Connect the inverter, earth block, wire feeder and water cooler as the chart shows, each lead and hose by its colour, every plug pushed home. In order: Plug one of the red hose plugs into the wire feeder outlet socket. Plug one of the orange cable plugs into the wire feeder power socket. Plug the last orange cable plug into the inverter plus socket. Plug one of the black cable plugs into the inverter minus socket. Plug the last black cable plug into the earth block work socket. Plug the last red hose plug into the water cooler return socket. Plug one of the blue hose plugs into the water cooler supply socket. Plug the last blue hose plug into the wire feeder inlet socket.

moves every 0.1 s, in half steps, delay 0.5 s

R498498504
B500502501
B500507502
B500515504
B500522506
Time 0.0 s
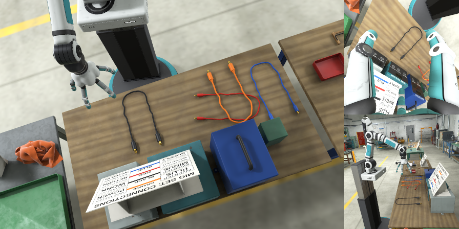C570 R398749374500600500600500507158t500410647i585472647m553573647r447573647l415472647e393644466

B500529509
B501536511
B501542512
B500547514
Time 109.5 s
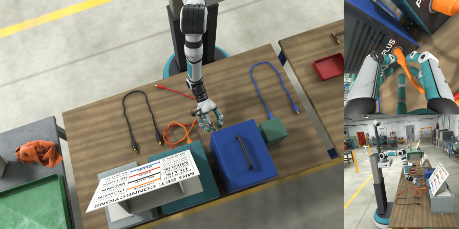C570 R518847357534549420513582556044t500471646i528491647m518525647r482524647l472491647e498715421

R496490508
hold
hold
R477498496503488509500t500498500i502500500m501501500r499502500l498499500
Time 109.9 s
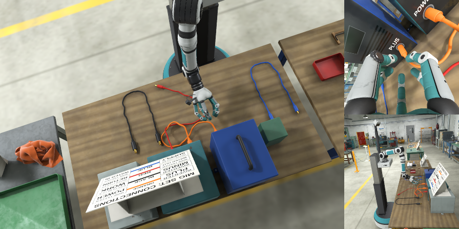C570 R513837367534549420513582556044t500471646i527491647m517526647r483523647l472491647e493704424

R454498491506476521500t500495500i506499500m503504500r497505500l494498500
R438498488506470528500t500495500i506498500m503505500
R433498486506468530500t500496500
R426500484510464533500i502499500
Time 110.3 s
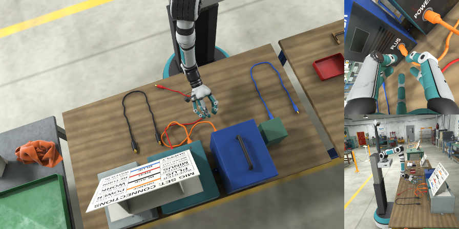C570 R513836368534549420513582556043t500471646i527491647m517524647r483523647l473491646e493703425

R419500482511460536500
R417498483509460537500
R422498484509462537500
R426498484508462535500
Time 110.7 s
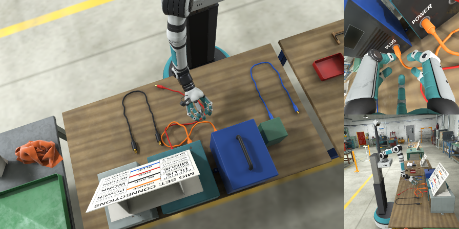C570 R502836365540559430486580559053t500466646i533489647m520528647r480528647l468489647e484699429

R431498485508464535500
R433500486508466535500
R433500486508466533500
R431502487510464533500
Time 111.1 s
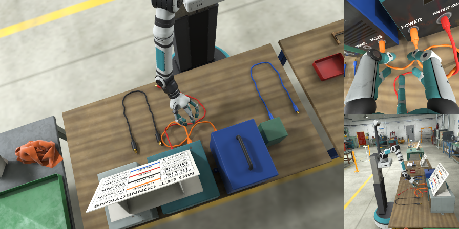C570 R484837361540574446448567554054t500465646i533489647m520529647r480528647l467489647e477697432

R431502487510464535500
R433506486508464535500
R436512487508464533500
R445518490507468531500
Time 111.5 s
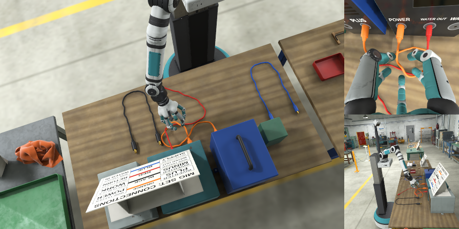C570 R469838358532586460421547539054t500465646i533489647m520529647r480528647l467489647e474699433

R454526491506472528500
R464534494505480519500
R471536496503488514500
R483524500
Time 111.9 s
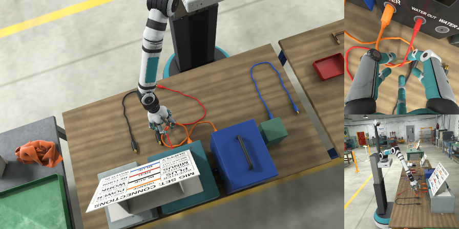C570 R453840354518595473404524517054t500465646i533489647m520529647r480528647l467489647e473704432

R496506501501498502500
hold
hold
hold
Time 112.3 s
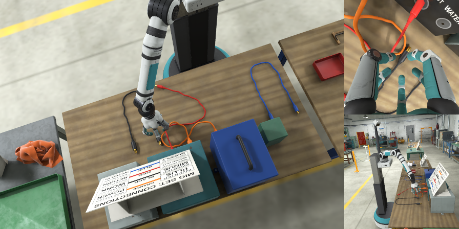C570 R444847352508597478400508502054t500465646i533489647m520529647r480528647l467489647e472713429

hold
R502516495
R502534489498502501500
R503546486
R503546486498504501500
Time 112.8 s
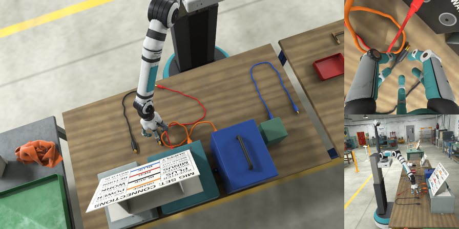C570 R443849352507598479400507501054t500465646i533489647m520529647r480528647l467489647e472714429

R503544490
R501538496
R500530500
R501522502
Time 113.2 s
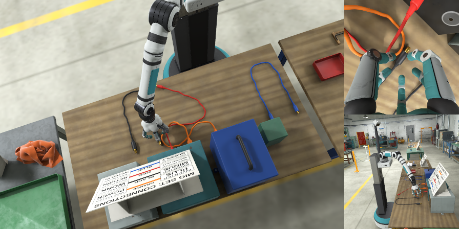C570 R444855350507597478400507502054t500465646i533489647m520529647r480528647l467489647e472722428

R501516504
R501510504
hold
R501504504501500502500
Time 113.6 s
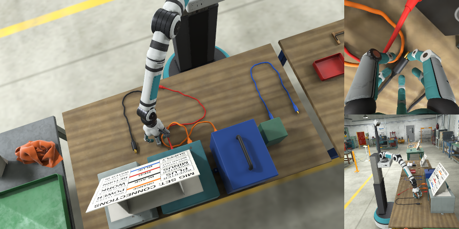C570 R444864348506597478400507504054t500465646i533489647m520529647r480528647l467489647e472732427

Ri497501500
Rt500500501
Rm499498499r500499500l501501500
Rt500504500i495501499m497495499r502496500l504502500
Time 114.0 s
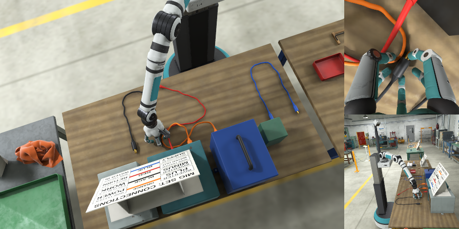C570 R444866348506597477400507504054t500465646i535488647m520529647r480528647l467489647e472734427

Rt500506499i494502499r503496500
Rt500506499m497496500r503496500l504501500
Rt500504500i494501500r502497500l504501500
R502502506i495501500
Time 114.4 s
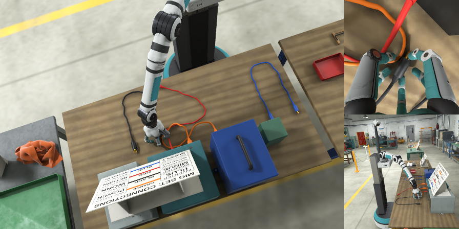C570 R444866348506597477400507504054t500465647i535489647m520528647r480528647l467489646e472734427

Ri495501500r501499500
Rt500503499i495501498m497496498r503496498l504501498
Rt500501500i496501499m500499500r501500500l501500500
Ri495501499
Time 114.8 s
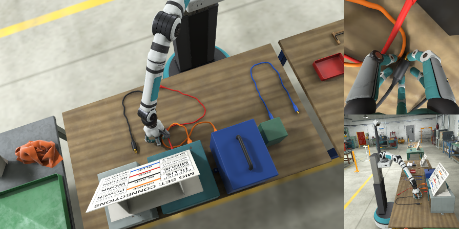C570 R444866348506597477400507504043t500471646i532490647m517524646r483524647l471491646e472734427

R502500506500500500500t500499501i496501500r499501501l499500501
R503500508490500497500t500499500i496501500
R503498509478500493500t500499500i496501500
R502496510474500492500t500499500i496501500
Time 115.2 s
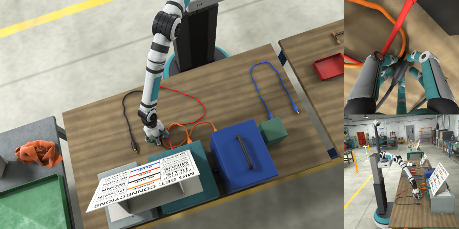C570 R444866348506597477400507504037t500473646i529491646m515521646r484521646l475492646e472734427

R500496511475500494500m500501500
R499496509475500494500l499500500
R499496509475500494500
R499496509474500492500i500500499
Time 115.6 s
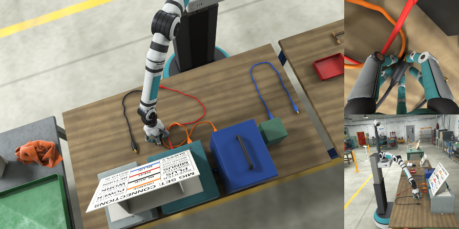C570 R444866348508595470401510503039t500472647i527491647m516522646r484523647l474491646e471731428

R500496511472498493500r499500500
R500496511469498492500
R499498509469500492500i502499500
R499498509468500493500
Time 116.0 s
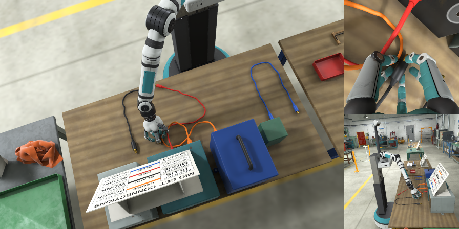C570 R444865349513587453401515501040t500472647i525492647m516523646r484522647l474491646e467728431

R500498506476500494500
R499498504r498501500
R501498502496500499500r498501501l498501501
hold
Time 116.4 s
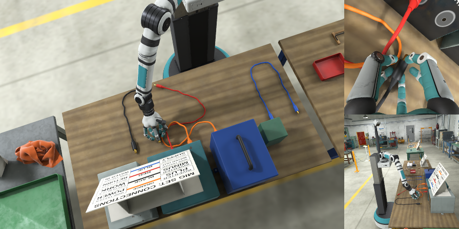C570 R443865350518574436402520497040t500472647i525492646m516523646r484522646l474491646e462730434

Rr498501501
Rt500501500
Rt500504500i497501500m498497500r499501500l499501500
Rt500505500i496502500
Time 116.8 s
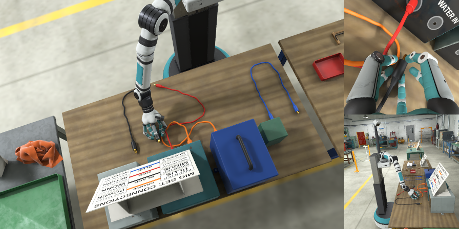C570 R443864350520567428403523494040t500472647i527491646m516523646r484522646l474490646e460733435

R503498501t500505500m497496500
Rt500505500i496502500m497496500r499500500l499501500
Rt500505500i496501500m497496500
Rt500505500i496501500m497496500
Rt500505500i495501500m497496500r499500500
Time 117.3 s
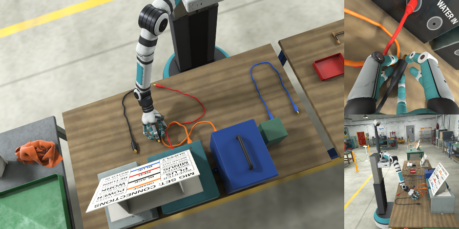C570 R443864350519566428403523494038t500474647i526491646m516522646r484522646l474490647e460733435

Rt500505500i495501500m497496500
Rt500505500i495501500m497496500
Rt500501499i495502500m497496500
Rt500500499i495502500m500500499
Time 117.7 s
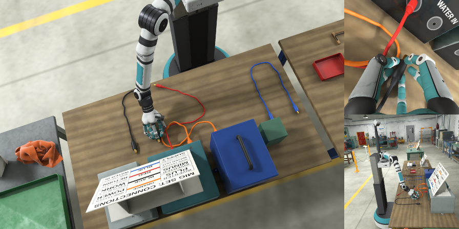C570 R443864350520567428403523494030t500480647i521493646m513517647r484523646l474491646e460733435

Ri495502500
R501494502t500503499i498501498m497496498r501498499l502501499
R501490502t500509496i490503493m492489494r506492496l510504496
R501478502t500513493i484505488m488483489r511485492l518506491
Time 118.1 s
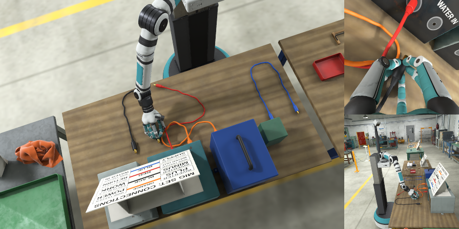C570 R443864350520567428403523494025t500484648i516494647m510514647r484523646l474491646e460733435

R501466504t500510495i489504493m491487492r509488494l515505493
R501452504r506489494
R503442503t500509495i490503494m491488492r506488494l515506493
R503438501t500511494i488504492m490487490r507486493l517507491
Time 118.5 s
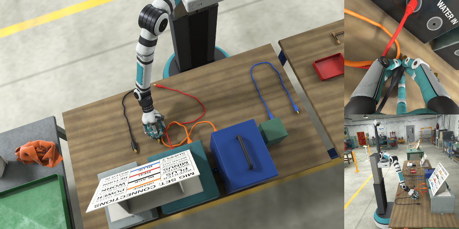C570 R443864350520567428403523494024t500485646i512496646m509513646r483523646l473491646e460732435

R503438501t500512493i486505491m488485488r508484492l519508490
R501444502i486505490r508484491
R501454502
R501472504r507484491l519508490
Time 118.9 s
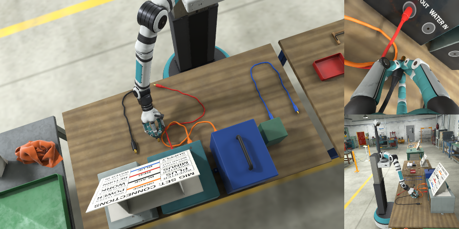C570 R443856351519566428403523495018t500488645i508497643m507510646r486521645l475491646e460723435

hold
R501496502
hold
hold
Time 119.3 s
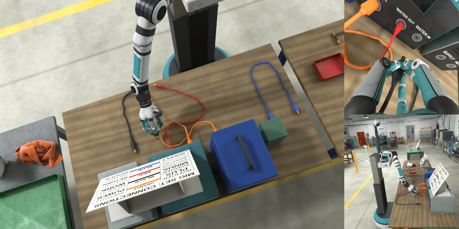C570 R443844350519566428403522495017t500488645i508498643m507510646r486521645l475491646e461713437

R522496507511500500500
R546494511526498501500
R567494514534498505500m489484487r506483491
R574494516536498511500
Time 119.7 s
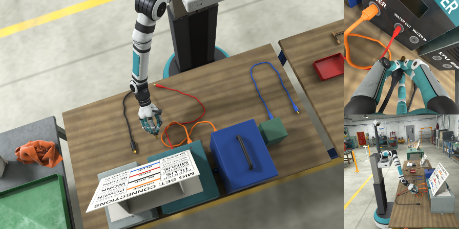C570 R443842350520566428403523494017t500488645i508498643m507510646r486521645l475491646e461712437

R579494518535500515500
R581494520533500520500
R575494520525500523500l519510489
R563494516516500520500
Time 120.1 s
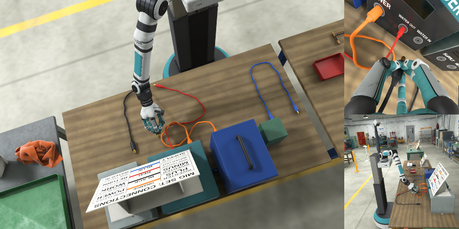C570 R449842352520575436403522496017t500488645i508498643m507510646r486521645l475491646e467705435

R557496516511500517500
R552498515509498518500
R540498511505498513500
R527498509503500508500
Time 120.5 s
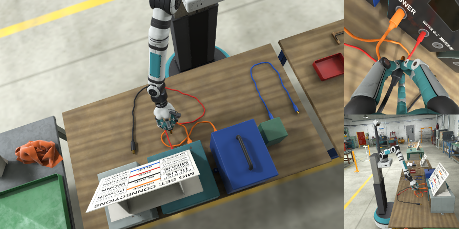C570 R466842356509590457401510500016t500488645i507498643m506510645r485520645l475490646e482696431

R517500511502500506500
R516502514502500506500m490485488r506483491l519511489
R517500513502500506500
R518498508500498506500
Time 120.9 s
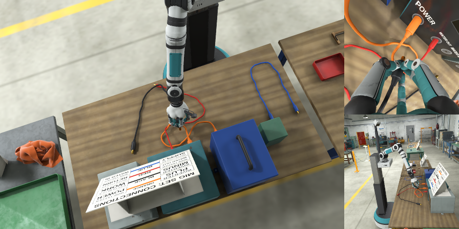C570 R477841359497593463400497499016t500488645i507498643m506509645r485520645l475490646e492693429

R519498506498498507500
R520498508498498507500
R519498510498500505500
R517500511498500505500
